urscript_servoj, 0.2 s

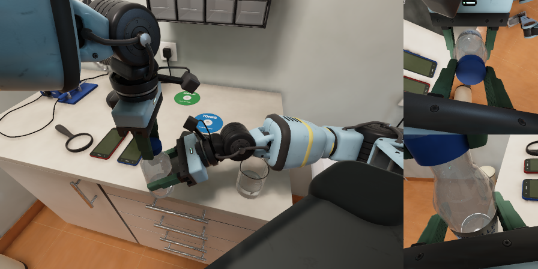R joints 69 58 -63 125 -94 25 -20, 446 -81 97, 33 88 -34, 94 -35 -2, 62. L joints 146 -7 -113 78 -50 76 128, 442 -90 193, 0 2 -100, -83 56 1, 40. Torso joints 448. Camera 161 -42 471, 63 -37 -69, -51 -86 0
servoj([1.2059, 1.0132, -1.1073, 2.1826, -1.6445, 0.4293, -0.3442]) # right
rq_move(111) # right
servoj([2.5478, -0.1160, -1.9755, 1.3692, -0.8731, 1.3199, 2.2412]) # left
rq_move(162) # left
set_torso([0.448])

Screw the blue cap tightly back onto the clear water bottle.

servoj([1.3350, 1.0415, -1.2497, 2.1901, -1.6257, 0.3539, -0.3336]) # right
rq_move(128) # right
servoj([2.5422, -0.1146, -1.9770, 1.3754, -0.8746, 1.3102, 2.2409]) # left
rq_move(253) # left
